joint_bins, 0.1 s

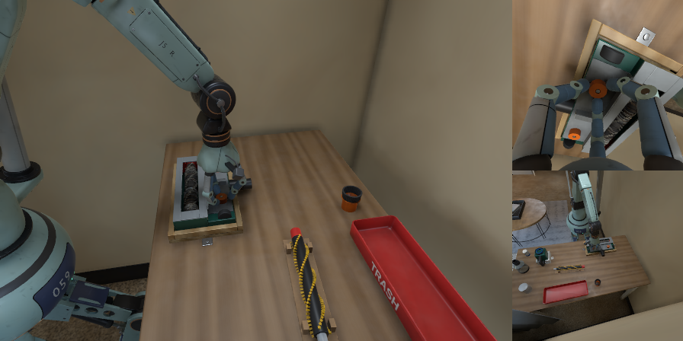R joints -19 18 114 -6 38 -158, 391 138 59, -1 0 -100, -100 -1 1, 29, tips 0 -22 146, 20 12 146, -19 11 146. Torso joints 146. Base. Camera 455 -423 517, 3 82 -57, 100 -4 -1

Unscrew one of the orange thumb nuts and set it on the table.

128 128 128 128 128 173 65 128 128 128 127 127 128 128 128 128 128 128 128 128
